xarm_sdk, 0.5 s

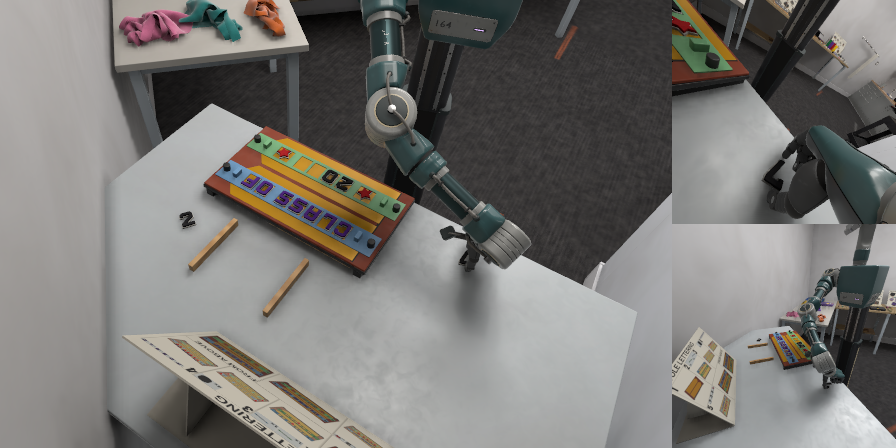R 410 151 -20, 1 0 -100, -100 2 -1, 31, tips 15 15 124, 15 79 125, 6 44 74, -10 40 66, -21 39 60. Base. Camera 1084 -85 886, -60 -7 -79, -20 98 6
arm.set_servo_cartesian([409.8, 150.6, -20.3, -179.7, -0.3, -91.3])
arm.set_gripper_position(276)
arm.move_thumb(14.6, 15.0, 124.1)
arm.move_index(14.9, 78.6, 125.1)
arm.move_middle(6.2, 43.8, 74.1)
arm.move_ring(-10.0, 39.8, 65.9)
arm.move_little(-21.5, 38.8, 59.8)
base.move(0.0, 0.0, 0.0)

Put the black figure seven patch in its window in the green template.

arm.set_servo_cartesian([410.2, 150.5, -20.1, -179.6, -0.3, -91.4])
arm.set_gripper_position(69)
arm.move_thumb(15.7, 29.7, 122.6)
arm.move_index(16.1, 64.3, 123.6)
arm.move_middle(6.2, 43.8, 71.1)
arm.move_ring(-10.0, 39.8, 62.9)
arm.move_little(-20.5, 38.8, 56.8)
